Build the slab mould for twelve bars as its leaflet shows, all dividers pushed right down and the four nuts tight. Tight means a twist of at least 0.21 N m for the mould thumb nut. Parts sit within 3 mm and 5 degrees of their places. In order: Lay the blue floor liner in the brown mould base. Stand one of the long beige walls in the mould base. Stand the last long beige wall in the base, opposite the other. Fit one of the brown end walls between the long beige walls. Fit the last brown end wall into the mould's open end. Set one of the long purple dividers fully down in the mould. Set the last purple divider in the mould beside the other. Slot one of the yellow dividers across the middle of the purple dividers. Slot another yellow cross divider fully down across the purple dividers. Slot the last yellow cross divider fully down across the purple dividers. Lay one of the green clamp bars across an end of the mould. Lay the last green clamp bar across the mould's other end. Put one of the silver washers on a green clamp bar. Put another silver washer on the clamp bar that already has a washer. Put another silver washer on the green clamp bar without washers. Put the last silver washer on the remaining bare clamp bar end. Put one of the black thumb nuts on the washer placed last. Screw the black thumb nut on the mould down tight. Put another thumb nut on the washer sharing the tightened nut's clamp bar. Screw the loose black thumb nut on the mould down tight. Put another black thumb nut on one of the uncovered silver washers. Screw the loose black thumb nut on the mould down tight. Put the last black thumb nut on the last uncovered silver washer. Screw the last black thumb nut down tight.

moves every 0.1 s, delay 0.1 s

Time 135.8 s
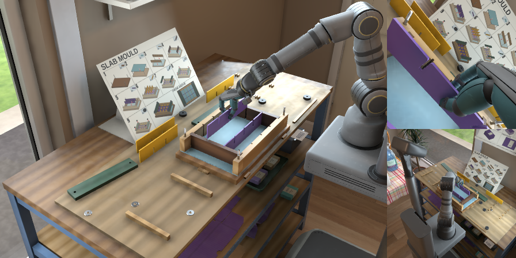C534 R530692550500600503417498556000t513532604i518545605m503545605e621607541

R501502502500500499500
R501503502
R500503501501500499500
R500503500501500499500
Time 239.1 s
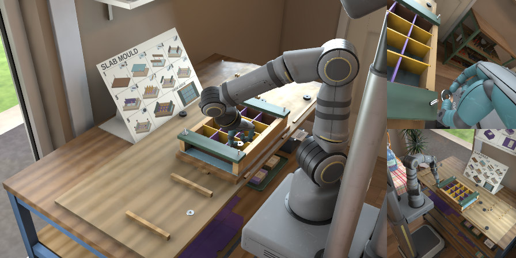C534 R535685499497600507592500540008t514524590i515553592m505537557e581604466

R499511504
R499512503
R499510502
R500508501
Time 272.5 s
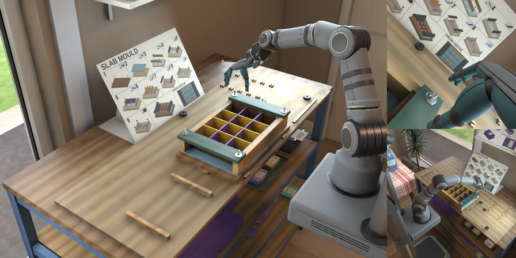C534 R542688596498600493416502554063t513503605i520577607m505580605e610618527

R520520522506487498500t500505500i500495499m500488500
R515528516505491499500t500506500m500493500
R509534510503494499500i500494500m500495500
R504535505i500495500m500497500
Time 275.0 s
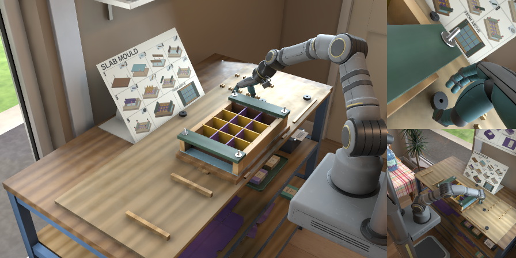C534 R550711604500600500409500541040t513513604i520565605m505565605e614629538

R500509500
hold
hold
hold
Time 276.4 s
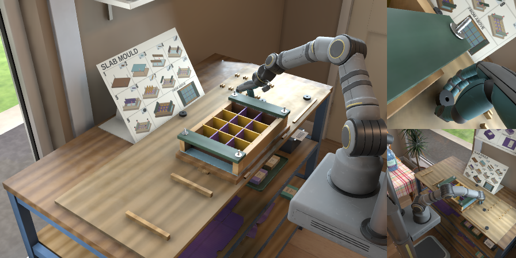C534 R550713604500600500409500541025t513518604i520556606m505556605e614630539

Rt500507499i500496499m500499499
Rt500511498i500494499m500498499
Rt501512497m500496498
Rt501511498
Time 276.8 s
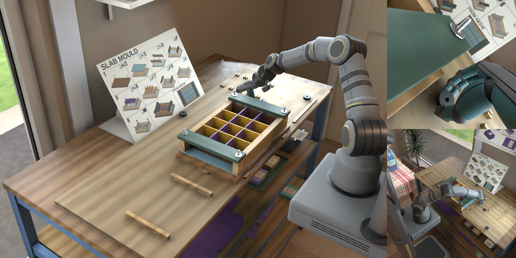C534 R550713604500600500409500541023t513520604i520555605m505556605e614630539

Rt501511498i499494498m500495498
hold
hold
R500498500
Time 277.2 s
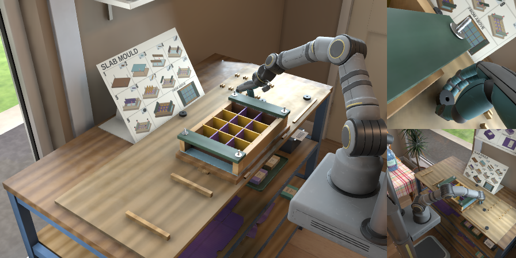C534 R550713604500600500409500541022t513521604i520555605m505556605e614630539

R500495500
R500491500
R500486500
R500476500
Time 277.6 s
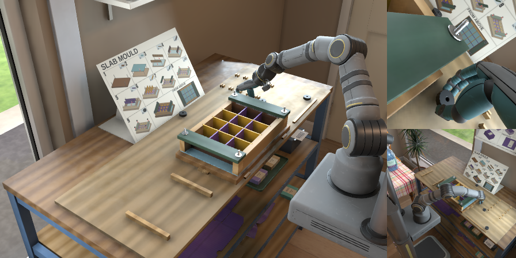C534 R550711604500600500409500541022t513520604i520555605m505556605e614629538

R500465500
R499455499500499500500
R497449497500498500500
R492449491500493500500
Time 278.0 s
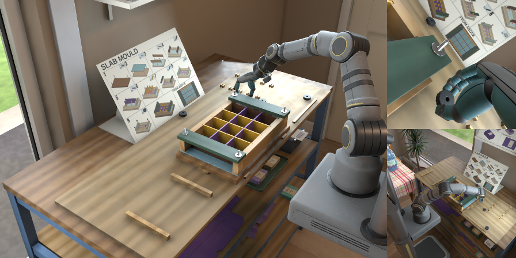C534 R549700603500600500409500540022t513520604i520555605m505556605e614624533

R486453483500488500500
R479462476500482500500
R475472472499479500500
R477482474499481500500
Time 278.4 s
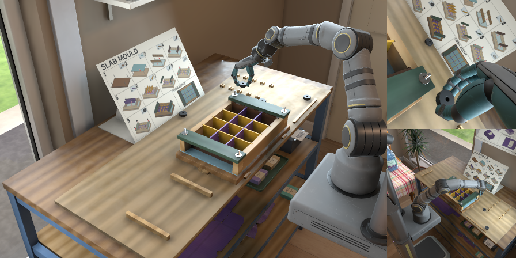C534 R546686599500600501405500530022t513520604i520555605m505556605e613621530

R483490480499485500500
R490495488
R496498495500496500500t502511498
hold
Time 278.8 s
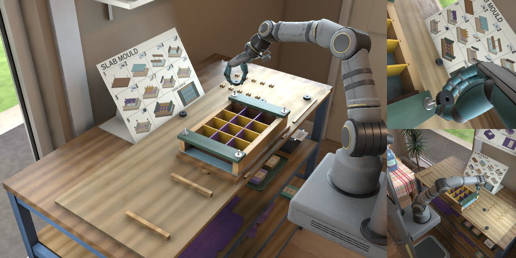C534 R539681591500600500401500511022t513520604i520555605m505556605e612621530

hold
hold
hold
hold
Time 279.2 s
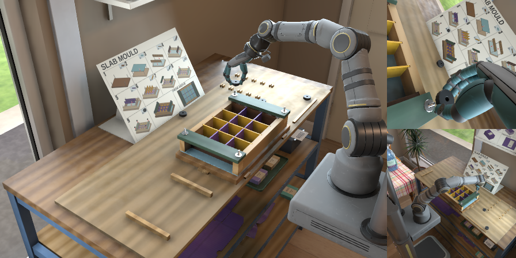C534 R539681591500600500401500511022t514521605i520555605m505556605e612621530

hold
R500500501
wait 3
R499505500
R498510500
R498513500499500499500
R499512500
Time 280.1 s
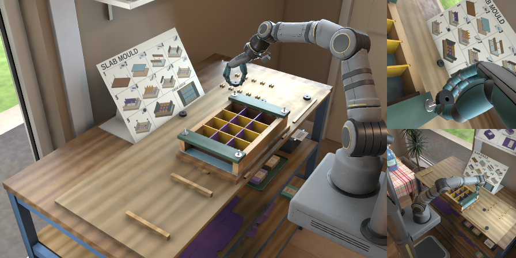C534 R539683591500600500401500511022t514521605i520555605m505556605e611621531

R500510500
R500507500
R500505500
R500504500
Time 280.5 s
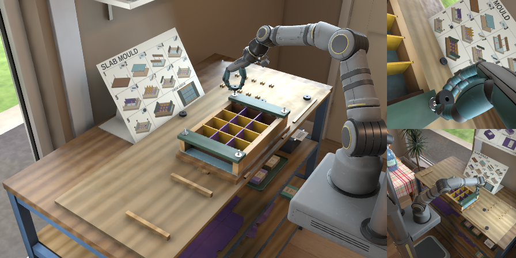C534 R539687591501600499401501511022t514521605i520555605m505556605e611622532

R500504500
R500504500
R500503500
hold
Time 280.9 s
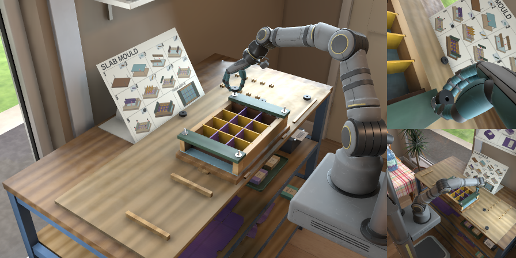C534 R539688591501600499401501511022t514521605i520555605m505556605e611623532

hold
hold
R500502500e504501502
R500505500501500501500e505502502
R500506500
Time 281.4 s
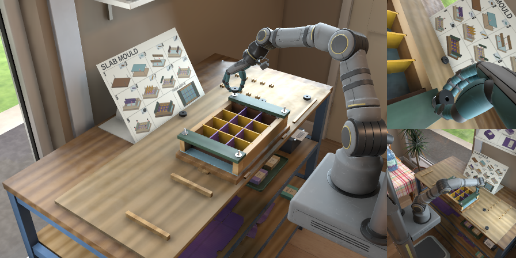C534 R539689591501600499401501511022t514521605i520555605m505556605e612623532

R500506500
R500504500
R500502501500504500500
R500502501500523500500t500511497m500496500
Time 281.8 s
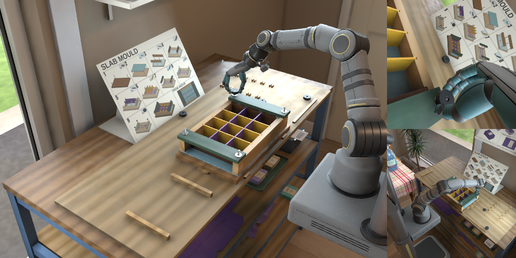C534 R539690591500600500401500511022t514521605i520555605m505556604e612623532

R500503501500545499500
R500503500500560499500
R500503501500563499500
R501503501500562500500
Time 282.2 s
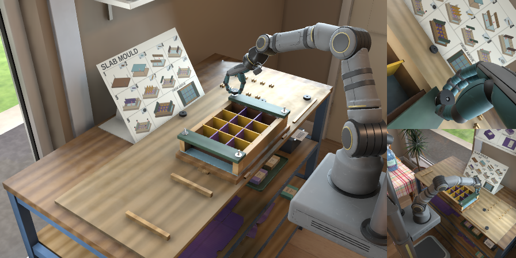C534 R539690591502600500417502556022t512521604i520554605m506556605e605615520

R501502501501561501500
R501501501502555501500
R501501501502538500500
Rt503510498m499494498
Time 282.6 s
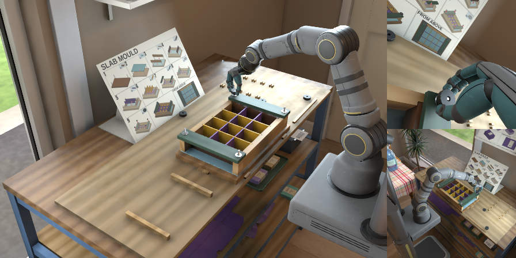C534 R539690591500600499469501595022t512521604i520555605m506557606e592614509

hold
hold
hold
Rt501510498i499495499m500496498
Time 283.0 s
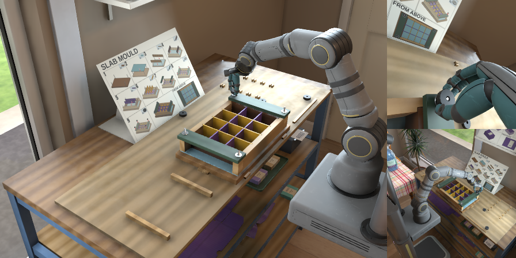C534 R539690591500600500479500598022t514521604i520555605m505556605e591614508

Rt501504499i499498499m500498499
Rt500499500i500501500m500501500
R500501501
Rt500498500i500502500m500502500
Rt500498500i500502500m500502500
Rt500496500i500504500m500504500
hold
Rt500498500i500504500m500504500
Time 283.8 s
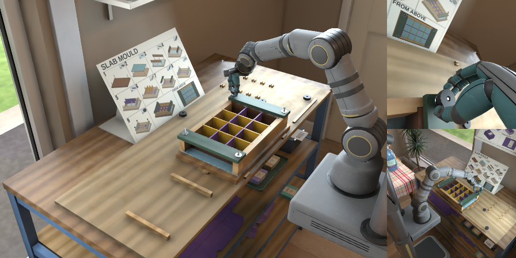C534 R539691592500600500479500598030t514517604i520559605m505560605e590614509

hold
Rt499500500
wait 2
R500500502
R500500506
R494500507500496500500
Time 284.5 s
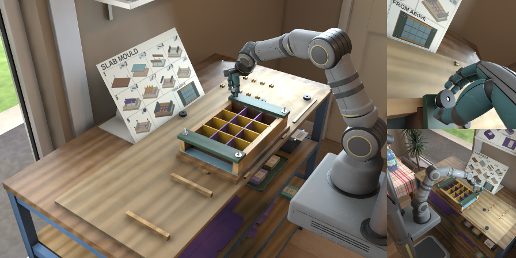C534 R539691592500600500479500598034t513516604i520562605m505563605e590615509

R486500507500491500500
R482500509500486500500t500502500
R481500514500483500500
R488500518500482501500t502507500
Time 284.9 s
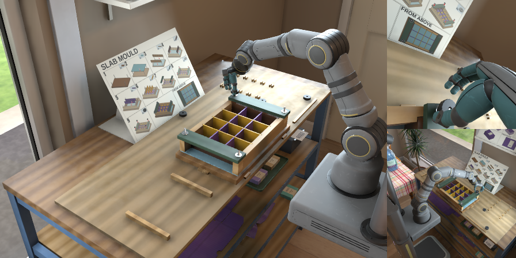C534 R535691594501600500469500595039t512510605i520562605m505563605e590616511

R497500521500481501500t501509500
R507500518500481501500
R515500513500481500500t496507499
R519500504500482500500t493503499
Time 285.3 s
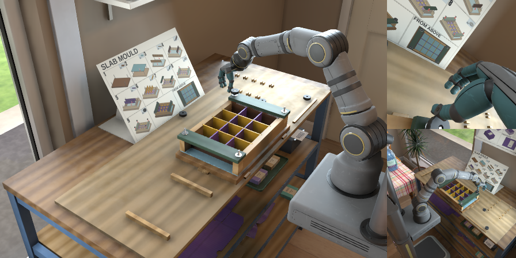C534 R533691600500600500450500586030t518520605i520562605m505563605e592618519

R519500494500482500500t492499500
R513500485500481501500t494495501
R506500479500481501500t496492501
R497500477500481500500t499491501
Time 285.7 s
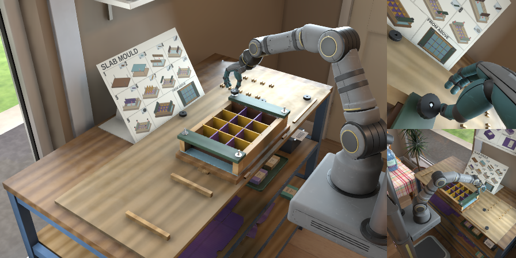C534 R538691598500600500433500574026t509524603i520562605m505563605e601617521

R489500478500482500500t502490501
R482500483499482500500t505492501
R477500490499482500500t508496501
R477500500499482501500t509501501
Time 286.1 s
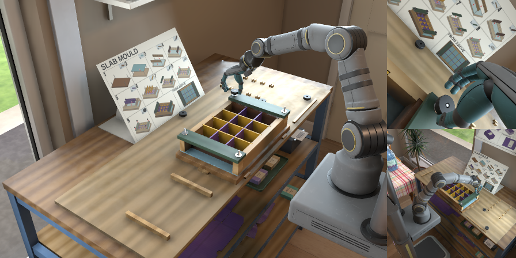C534 R534691591501600500417500556042t508508604i520562605m505563605e605617523

R480500509500482500500t508506500
R488500515500482501500t505510500
R496500519500482500500t501512499
R507500517500482501500t497511499
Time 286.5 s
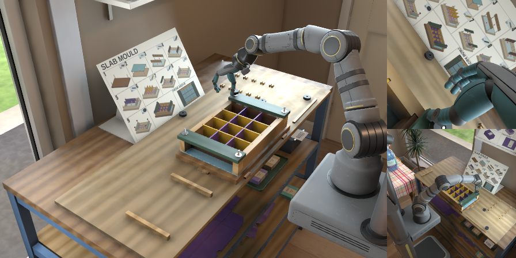C534 R529691593500600500407500537036t521514605i520562605m505563605e604623531

R515501514500482500500t495506499
R520501505500481500500t493501500
R522502496500481500500t491495501
R518502486500482500500t492490502
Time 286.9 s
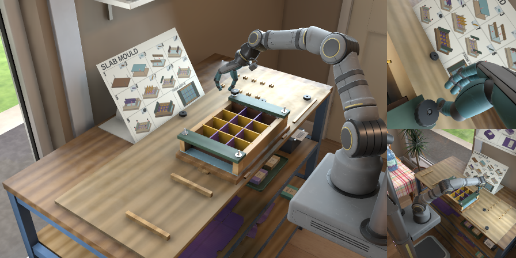C534 R533690596500600500401500517020t514530601i520562605m505563605e608627535

R513502478500482500500t495485503
R503501475500482500500t500483503
R494501474499481500500t506486502
R486501480499482500500t510493501
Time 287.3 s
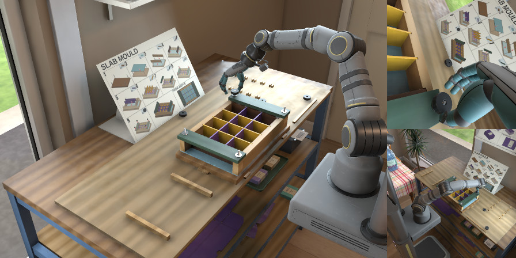C534 R537691591500600501400500499037t503513604i520562605m505563605e612626535

R481501488499482500500t510500501
R479501498499482500500t508506501
R482501506500482500500t505510500
R488501513500482500500t500514500
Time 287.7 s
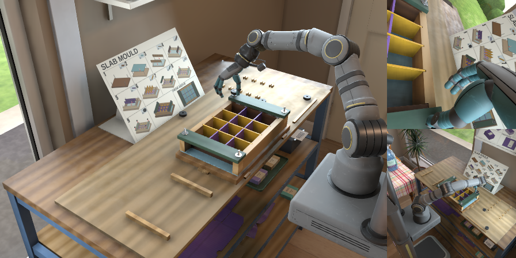C534 R530691587500600500403500475045t522504605i520562605m505563605e607632539

R497502518501482500500t496514500
R507502519500482500500t491511500
R517503515500481499500t490503500
R523503506500481499500t490497500
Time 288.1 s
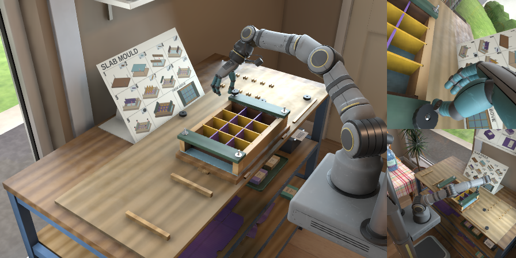C534 R530690591499600500410499456022t519528603i520562605m505563605e600643544

R525502497500482499500t489491501
R521502494500486499500t493485502
R515501495t499481503
Rt503481503
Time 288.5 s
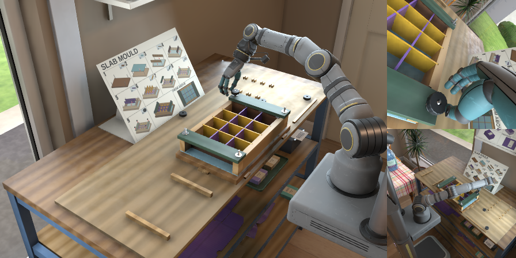C534 R536691591500600500420500441029t501521602i520562605m505563605e601644545

Rt508488502
Rt510493502
Rt508501501
Rt504506500
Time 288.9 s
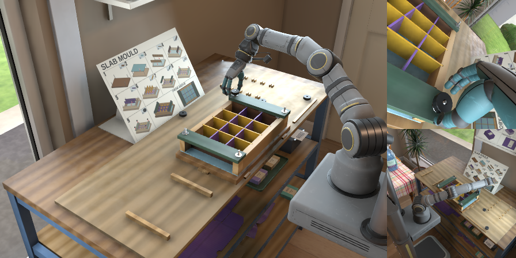C534 R537691590500600500420500440041t512509605i520562605m505563605e601644544

R501500501
R501500499
R502500493500503500500t500505500
R501500486500505500500
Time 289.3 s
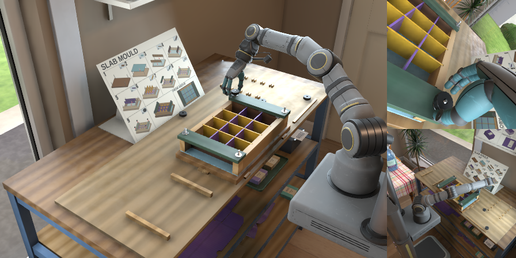C534 R538691590500600500419500441037t512513605i520562605m505563605e602643544

R497500482500506500500t501505500
R490500482500507500500t502507499
R483500487500507500500t502509499
R478500495500507500500t501510499
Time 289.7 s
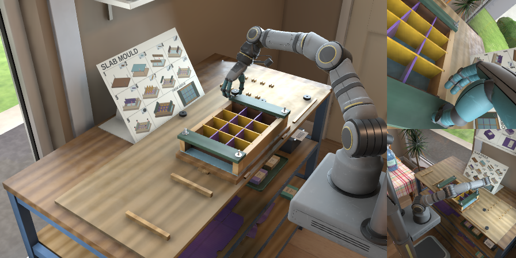C534 R536691585501600500415500447039t515511605i520562605m505563605e606636542

R478500504500507500500t498511499
R481500513500506500500
R489501519500507500500t494504499
R497501521500507500500t496499500
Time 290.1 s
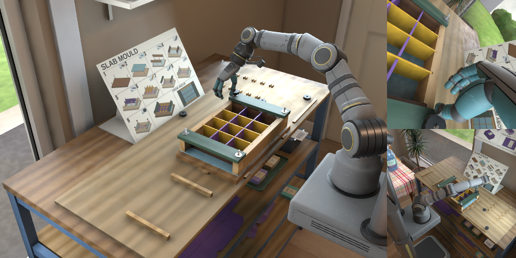C534 R530691587501600500411501454027t514523604i520562605m505563605e601640542

R506500520500507500500t497497500
R512500516500507501500t498495501
R517500509501507500500t499493501
R520500502501507500500t500491501
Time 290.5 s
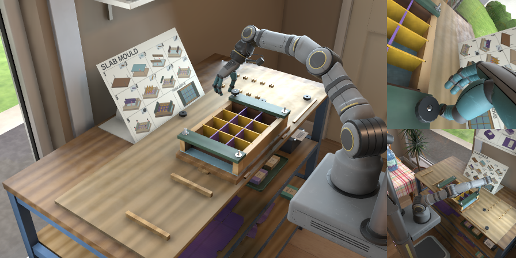C534 R532691593500600500408500462027t510523603i520562605m505563605e602641543

R518499493500507500500t502491501
R514499487500507500500t503492501
R506499481500507500500t505494501
R497500480500507500500t507498501
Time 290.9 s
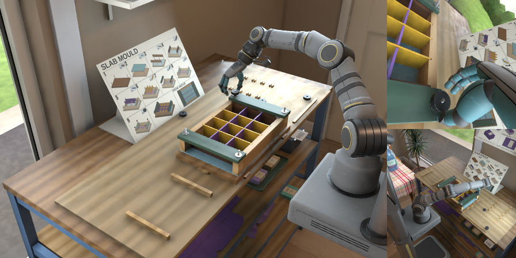C534 R537691590500600501405501469038t508511604i520562605m505563605e609633540

R488500484500507500500t507501500
R482500490499507500500t506504500
R479500498499506500500t504507500
R480500505500506500500t501510499
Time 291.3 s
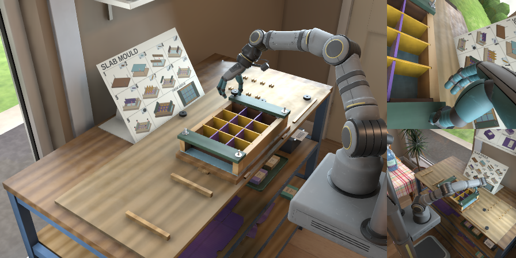C534 R533691586501600500403501477043t517507605i520562605m505563605e608630538

R484500514500507500500t498512499
R491500520501507500500t495511499
R500501523500507500500
R506501522500506500500t492502500
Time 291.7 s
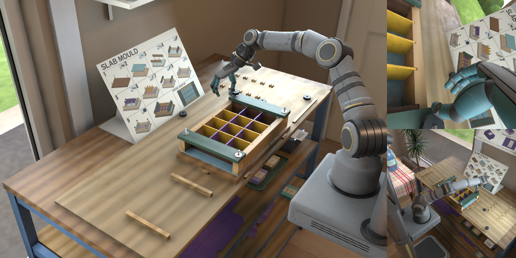C534 R529691591501600500401501485028t518522603i520562605m505563605e604634540

R505501518t492498500
R504501514t493495501
R512500508t496495501
R522499501t500495501
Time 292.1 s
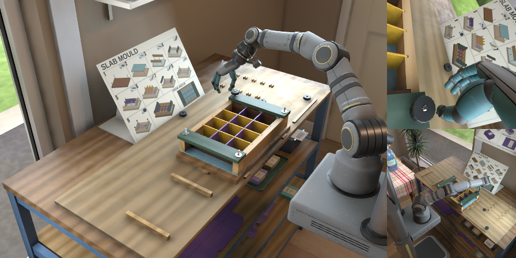C534 R531692596501600500401501488030t510519604i520562605m505563605e604636541

R527498489t502497500e528479492
R522498481
R513499483t502499500
R506500491500500500500
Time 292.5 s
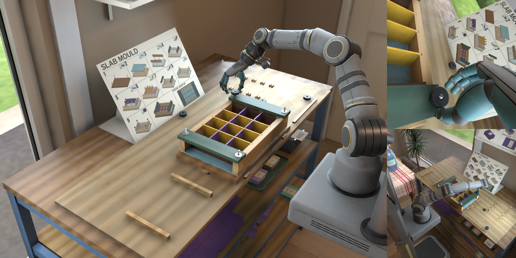C534 R539691592501600500401501488033t512516604i520562605m505563605e612629538

hold
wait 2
Rt500504500i500497500m500496500
Rt500505500i500496500m500495500
Ri500496500m500495500
